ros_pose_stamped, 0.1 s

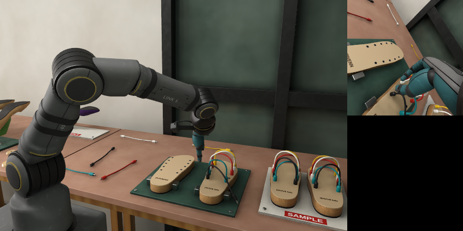R 398 -286 113, 1 -5 -100, 94 34 0, 5, tips 13 27 105, 13 52 105, 5 37 63. Base. Camera -371 -529 454, 89 38 -26, 39 -92 -1
pose: {position: {x: 0.3985, y: -0.2859, z: 0.1128}, orientation: {x: 0.574, y: 0.818, z: -0.017, w: 0.021}}
gripper: {position: 0.0049}
thumb: {thumb_x: 0.0127, thumb_y: 0.0269, thumb_z: 0.1046}
index: {index_x: 0.0132, index_y: 0.0519, index_z: 0.1050}
middle: {middle_x: 0.0054, middle_y: 0.0369, middle_z: 0.0625}
base: {forward: 0.0000, left: 0.0000, turn_left: 0.000}

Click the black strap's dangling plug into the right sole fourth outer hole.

pose: {position: {x: 0.3901, y: -0.3072, z: 0.1156}, orientation: {x: 0.595, y: 0.802, z: -0.030, w: 0.035}}
gripper: {position: 0.0075}
thumb: {thumb_x: 0.0127, thumb_y: 0.0251, thumb_z: 0.1046}
index: {index_x: 0.0132, index_y: 0.0536, index_z: 0.1050}
middle: {middle_x: 0.0053, middle_y: 0.0368, middle_z: 0.0623}
